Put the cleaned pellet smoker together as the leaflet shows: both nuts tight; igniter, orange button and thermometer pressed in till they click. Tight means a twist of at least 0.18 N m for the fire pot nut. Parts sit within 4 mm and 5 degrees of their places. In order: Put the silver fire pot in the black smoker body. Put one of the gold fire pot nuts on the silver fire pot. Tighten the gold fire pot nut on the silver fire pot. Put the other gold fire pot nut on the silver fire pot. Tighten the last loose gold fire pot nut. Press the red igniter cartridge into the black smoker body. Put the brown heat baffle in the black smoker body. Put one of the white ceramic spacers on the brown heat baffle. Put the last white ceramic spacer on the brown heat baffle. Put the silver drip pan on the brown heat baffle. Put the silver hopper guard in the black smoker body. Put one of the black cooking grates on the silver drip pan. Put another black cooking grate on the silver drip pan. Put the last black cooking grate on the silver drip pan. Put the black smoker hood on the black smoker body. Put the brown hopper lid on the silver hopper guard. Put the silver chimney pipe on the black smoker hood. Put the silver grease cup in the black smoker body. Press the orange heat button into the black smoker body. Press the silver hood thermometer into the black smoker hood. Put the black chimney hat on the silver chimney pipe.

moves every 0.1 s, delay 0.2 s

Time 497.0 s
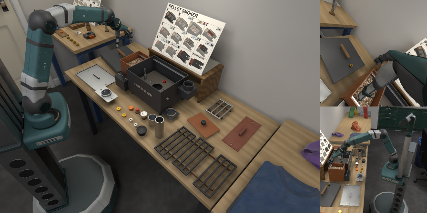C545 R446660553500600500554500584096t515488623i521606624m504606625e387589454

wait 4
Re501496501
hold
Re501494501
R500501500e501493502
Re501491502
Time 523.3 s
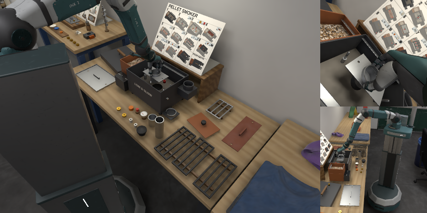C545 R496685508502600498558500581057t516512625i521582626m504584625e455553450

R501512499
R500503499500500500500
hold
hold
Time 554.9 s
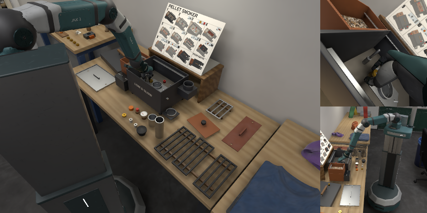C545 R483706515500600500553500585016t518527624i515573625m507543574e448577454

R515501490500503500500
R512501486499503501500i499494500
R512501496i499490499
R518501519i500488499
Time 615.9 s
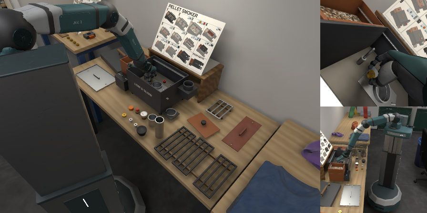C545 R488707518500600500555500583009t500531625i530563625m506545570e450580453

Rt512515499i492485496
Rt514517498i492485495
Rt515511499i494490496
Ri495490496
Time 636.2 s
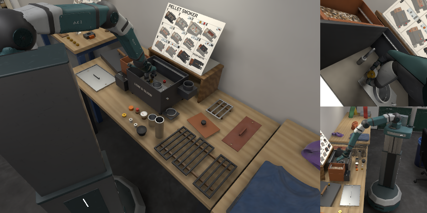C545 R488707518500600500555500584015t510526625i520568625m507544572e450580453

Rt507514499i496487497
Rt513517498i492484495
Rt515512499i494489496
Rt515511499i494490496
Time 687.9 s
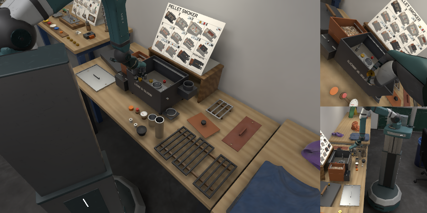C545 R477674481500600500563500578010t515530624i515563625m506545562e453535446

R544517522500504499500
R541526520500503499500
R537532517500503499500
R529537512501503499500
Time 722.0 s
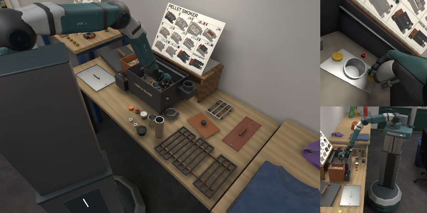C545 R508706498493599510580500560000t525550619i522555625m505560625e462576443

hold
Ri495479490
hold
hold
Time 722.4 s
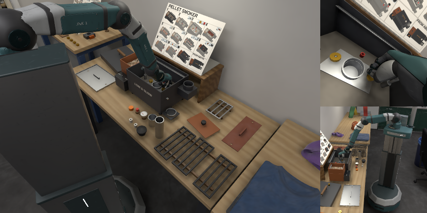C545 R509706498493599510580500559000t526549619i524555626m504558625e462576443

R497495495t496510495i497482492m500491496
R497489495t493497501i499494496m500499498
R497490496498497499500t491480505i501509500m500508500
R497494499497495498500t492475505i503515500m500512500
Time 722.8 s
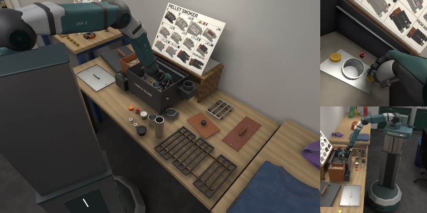C545 R509705498493599510580500559000t524550619i520556626m504558625e463575443

R499496501497494497500i501513501
R500497501497494497500
R500497500496494497500
R499497500496494497500
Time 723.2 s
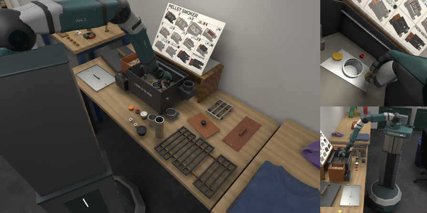C545 R508702497496600505576499565027t516526624i521568625m504569625e463571444

R499497501497494497500
R500498501498495498500
R500499501
hold
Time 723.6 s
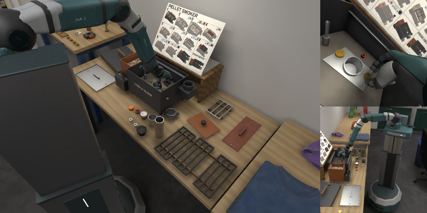C545 R508700497500600500570500572031t515524624i521569626m504570625e462570444

R500500500500500500500
R500500500
hold
Rt500496501i500506501m501496498
Rt499486502i498517502m501484487
Rt500473501i496529500m502474467
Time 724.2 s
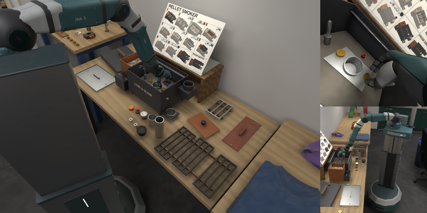C545 R508700497500600500569500573031t515524624i521569626m504570625e462570444

Rt500471499i495529497m501480461
Rt500476497i496520496m501491468
Rt500487497m501499480
Rm501499490
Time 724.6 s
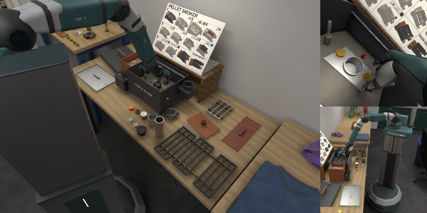C545 R508700497500600500569500573061t515496625i517600626m505544589e462570444

hold
Rt500505501i500495502m500500498
R498500501t500511502i500489502
R496501501t500514501i500489501
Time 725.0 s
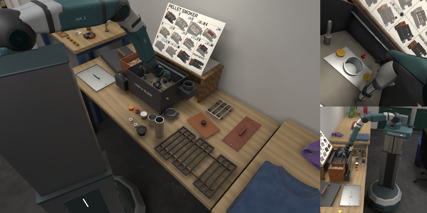C545 R508700497500600500569500573072t515488623i515606624m506543575e462570444

R496501502t500512500i500488500
R496501502500499500500t500509500i500490500
Rt500511500i500488500
Rt500513500i500488500
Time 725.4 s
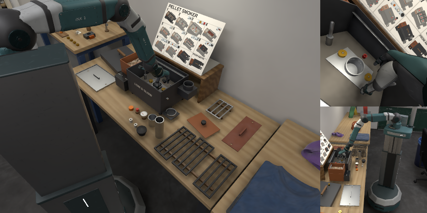C545 R506701498500600500568500573050t515503625i515591625m506544574e462570445

Ri500489500
Rt500509500i500494500
Rt500502500i500495500
Rt500502500i500496500
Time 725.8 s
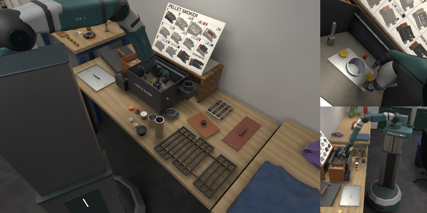C545 R506701498500600500568500573032t515515625i515578625m506544574e462570445

Rt500503500
Rt501507499i501493499m500500499
Rt500503500i500499500m500499500
Rm500500501
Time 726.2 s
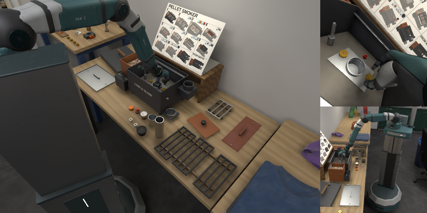C545 R506701498500600500568500573025t515519625i515573626m506544574e462570445

Rm500500501
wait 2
R500505500
R500510501500501501500
R500512500
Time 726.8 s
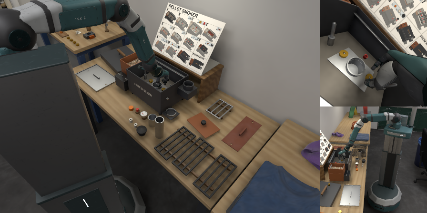C545 R506701498500600500568500573022t515521625i516572626m506543575e462571445

R499511499
R498508498
R498505497
R498503494
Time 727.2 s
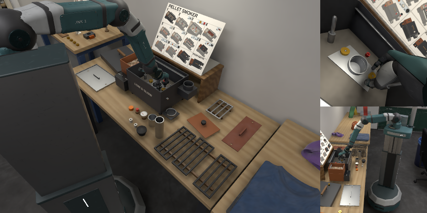C545 R506706498499600500569501573022t515521625i516572626m506543575e461575444

R497502491
R497501490501501500500
R496501488500501500500
R498501488500501500500i499495499
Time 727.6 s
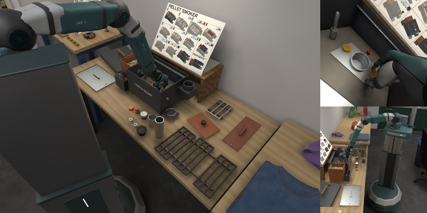C545 R505707496500600500569500573023t515521625i515574626m506543575e462575444

R500502490i499490499
Ri499486499
Ri500483498
Ri500481498
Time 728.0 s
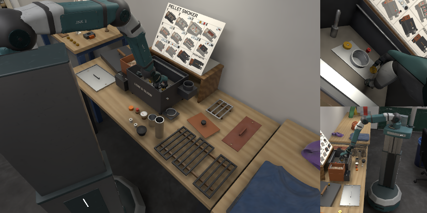C545 R505707493501600501570499572027t515521625i515583626m506544575e462574444

Ri500479497
Ri500478497
Ri501476496
R498501493499501501500i501475496
Ri502474495
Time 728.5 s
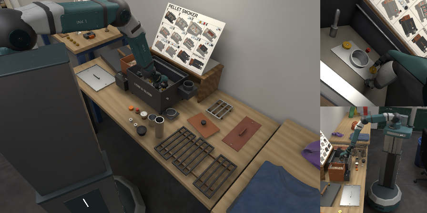C545 R505707493501600501570499572026t515521625i514581626m506544575e462574444

Ri502472495
Ri503471494
Ri503470494
Ri503470493
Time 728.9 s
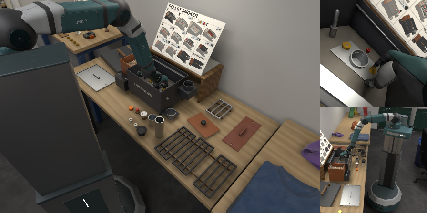C545 R505707493500600501570499572026t515521625i514580626m506544575e462574444

R496502491i503469492
R495502490i503468492
R495502489i504467491
Ri504466491
Ri504465490
Ri504464490
Ri505463489
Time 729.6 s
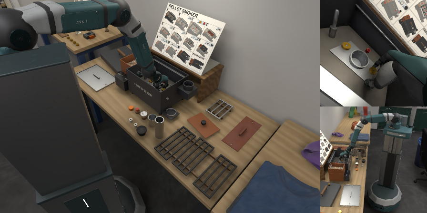C545 R505707494501600501570499572025t515521625i515579626m506544575e462574444

Ri506462489
Ri506462488
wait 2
R494502487
R494502485
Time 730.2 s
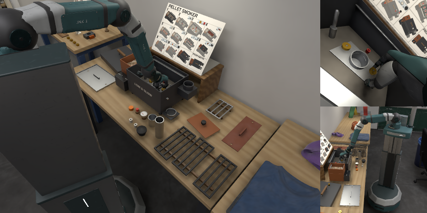C545 R505707494501600501570499572024t515521625i513577626m506543574e462574444

hold
R495502484
hold
Ri507462488
hold
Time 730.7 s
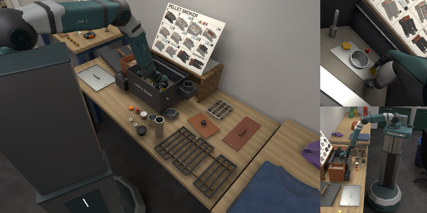C545 R505707494501600501570498572025t515521625i513578626m506543574e462574444

hold
hold
R491504489
hold
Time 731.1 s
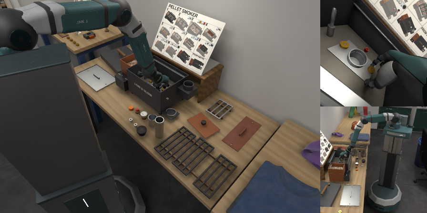C545 R506707492501600501570498571025t515521625i524578627m506544575e463574443

hold
hold
Ri495462487
hold
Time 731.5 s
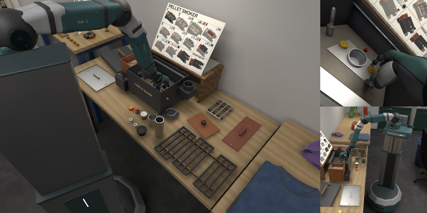C545 R506707492501600501571498571025t515521625i524578627m506544575e463574443

hold
hold
R492503486499501502500
R493503485
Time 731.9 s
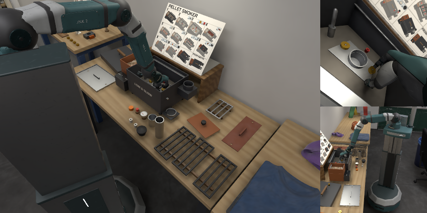C545 R506707493501600501570498571025t515521625i513578626m506543575e463574443

R494503485
R495503484498501502500
hold
hold
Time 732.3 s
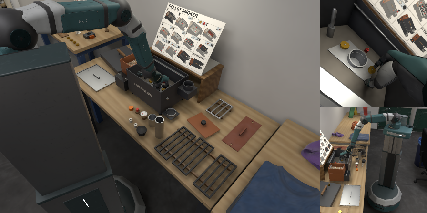C545 R506707492501600501571498571024t515521625i513577626m506543574e463574443

R496499501i499503502
R500501501500500500500i496524509
Ri496528510
Ri498520505
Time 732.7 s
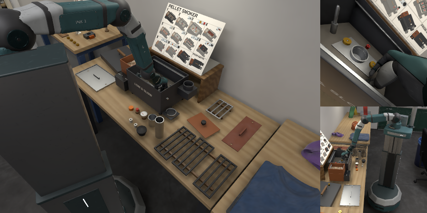C545 R504708489500600500571500570009t515522625i518547618m506544575e463573443

Ri498520504
Ri498519503
Ri498521503
Ri498523503
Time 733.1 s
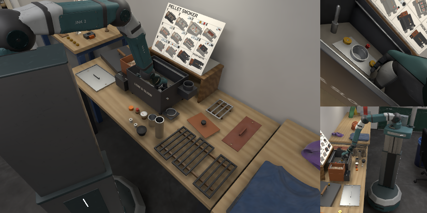C545 R504707488500600500571500570016t515522625i516561623m506544575e463573443

R503501504i499524502
Ri499524501
Ri499525501
Ri500525500
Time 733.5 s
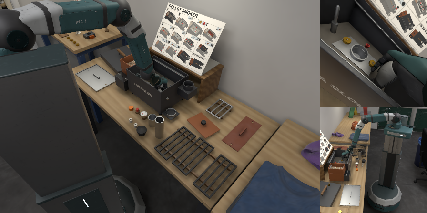C545 R504707487500600500571500570019t515521625i515567625m506544575e464573442

Ri500525500
R502500505i500525500
R501496504i501525500
R500493502
R499491500
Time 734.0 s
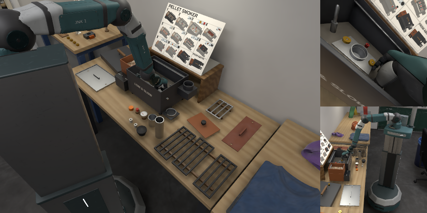C545 R504707486500600500572500570023t515521625i514575625m506544575e464572442

R500490500500500500500i502513500
R501491499i501498501
R506492500500501500500i499484501
R510497504i499481500
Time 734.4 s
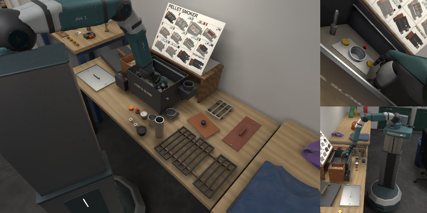C545 R504703486500600500572500570032t515521625i516593625m506544575e464568442

R511502506
R509507507
R507508506i500497500
R503509503
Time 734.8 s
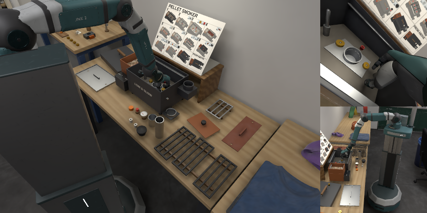C545 R508703488500600500572500569023t515521625i515574626m506544575e465568442

R500508502i500499500
R498507501
R496504502500499500500
R491501504500498500500
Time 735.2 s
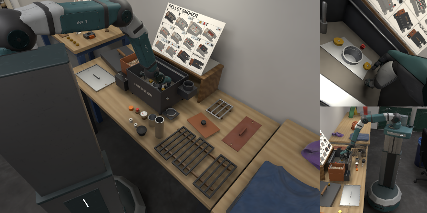C545 R509707489500600500572500569022t515522625i515573626m506543575e465573441

R488501504500498500500
R487501503500498500500
R486501503500498500500i502496500
R486501504
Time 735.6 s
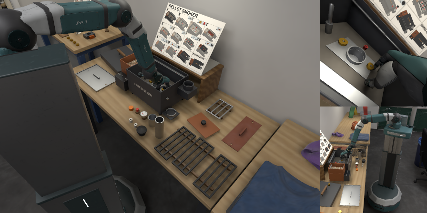C545 R506707490500600500571500570024t515522625i513578626m506544575e464574442

R486501505i503490499
R487501506499497500500i504487499
Ri504484498
Ri505481498
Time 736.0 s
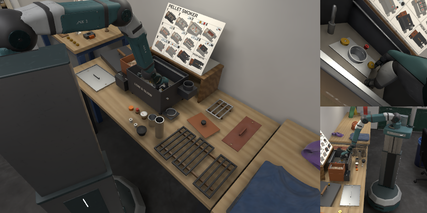C545 R505707489500600501571500570027t515522625i512583626m506544575e464573443

Ri505480498
Ri505479497
R486501507i505478497
R486501506i505477496
Ri505476496
R486501506i506475496
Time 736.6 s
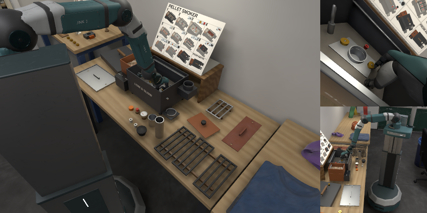C545 R506707489500600501571500570025t515522625i513580625m506543574e464573442

R488501508i505481496
Ri505481496
hold
hold
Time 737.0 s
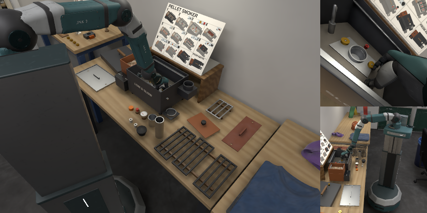C545 R506707489500600500571500570021t515522625i514571625m506543574e464573442

R485501508
R484501509i505483496
R484501510
R483501510499496500500
Ri505484497
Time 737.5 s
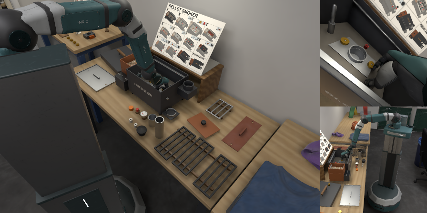C545 R506707489500600501571500570021t515522625i514571625m506543574e464573442

R483501511i506484497
hold
R483501511
hold
hold
R482501511
hold
Ri507483496
R482501511
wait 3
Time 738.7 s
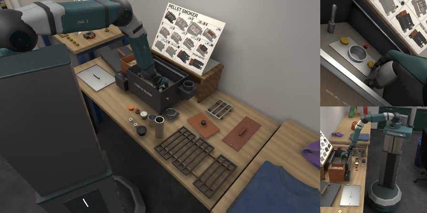C545 R505707488499600501572500570022t515522625i514573625m506543574e464573442

R487501508499496499500
R491500505499498499500
R495500502499499500500i506483496
R499500499499500500500
R498499499
R501496500i497508503
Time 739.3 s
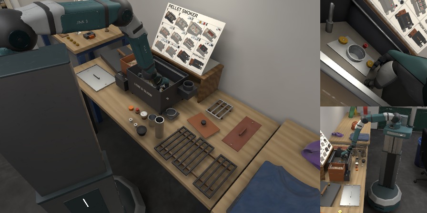C545 R506707488499600500572501569016t515522625i520561623m506544575e464573442

R502493499500500500500i495515504
R501489499i495515503
R499486502i496508501
R498487506500499500500
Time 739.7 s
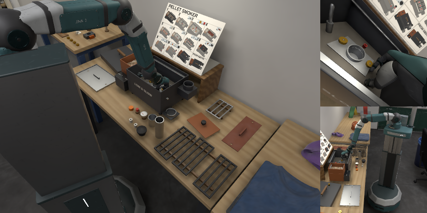C545 R507705487500600500572500569019t515522625i518567625m506544575e465570442

R498492505i499501500
R499497502500499500500
R499500501
hold
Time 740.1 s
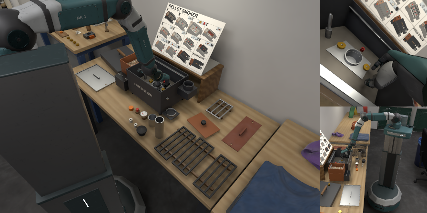C545 R506701488500600500572500570021t515522625i515572625m506544575e464566442

R498500502500499500500
R490500513500497500500
R482500526500494500500
R477501533500493500500
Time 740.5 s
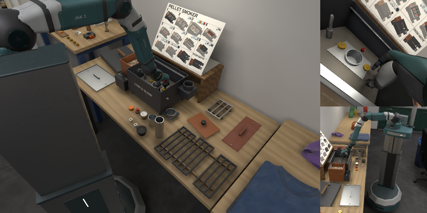C545 R506701489500600500571500570022t515521625i515572625m506544575e464566442

R475501535500492500500
R475501534500493500500
R477502531501494500500
R484507520500496500500
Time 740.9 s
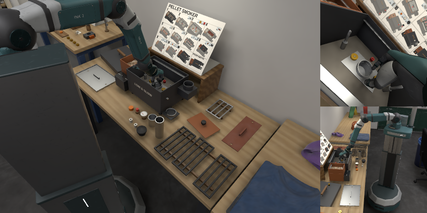C545 R497701502500600500563500577022t515521625i515572625m506544575e458569448

R492511510500498500500
R496512503
R497511500
R498507500
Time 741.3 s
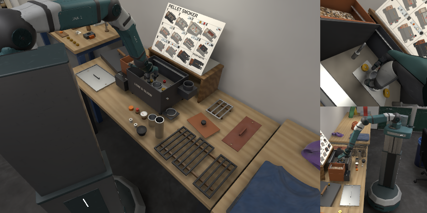C545 R490705511500600500558501581022t515521625i515572625m506544575e452575452

hold
hold
hold
R499499498
